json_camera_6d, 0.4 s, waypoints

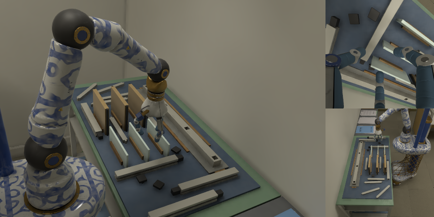R -39 89 1084, -10 85 52, -47 -50 73, 60, tips 0 -38 147, 33 19 147, -33 19 147. Base. Camera 818, 9 -85 -51
{"arm": {"position": [-0.039, 0.089, 1.084], "rotation": [-0.877, 0.172, -0.448, -0.470, -0.496, 0.730], "gripper": 0.060, "thumb": [0.000, -0.038, 0.147], "index": [0.033, 0.019, 0.147], "middle": [-0.033, 0.019, 0.147]}, "base": [0.000, 0.000, 0.000]}

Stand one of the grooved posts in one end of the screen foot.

{"arm": {"position": [-0.052, 0.207, 1.153], "rotation": [-0.882, 0.171, -0.440, -0.463, -0.497, 0.734], "gripper": 0.060, "thumb": [0.000, -0.037, 0.147], "index": [0.031, 0.018, 0.147], "middle": [-0.031, 0.018, 0.147]}, "base": [0.000, 0.000, 0.000]}
